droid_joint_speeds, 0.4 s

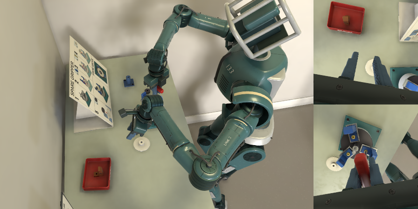R joints 102 5 -94 88 -78 88 117, 414 55 1045, 0 0 -100, -58 -82 0, 15. L joints 103 68 -96 119 -106 80 63, 478 301 1056, 45 7 -89, 17 -99 0, 32. Torso joints 420. Base. Camera 249 908 2006, 12 -63 -77, -98 -18 -1

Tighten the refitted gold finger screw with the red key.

[0.08, 0.00, -0.09, 0.00, 0.09, -0.08, 1.63, 1.00, 0.00, 0.00, 0.00, 0.00, 0.00, 0.00, 0.00, 0.71, 0.000, 0.000, 0.000, 0.000]
